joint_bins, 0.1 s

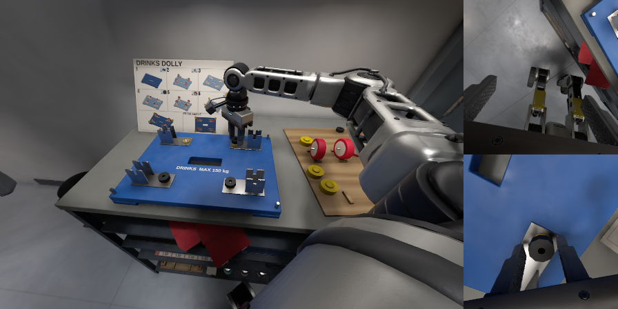R joints 89 57 -88 91 89 -91 -57, 478 -314 925, 0 0 -100, 100 2 0, 41. L joints 120 48 -89 111 118 -104 67, 359 179 1108, 0 0 -100, 0 -100 0, 110. Torso joints 378. Base. Head -34 42. Camera 109 -47 1258, 62 -42 -67, -56 -83 0

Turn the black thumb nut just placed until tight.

127 128 130 128 127 127 85 94 128 128 128 128 128 128 128 255 128 128 128 128 128 128
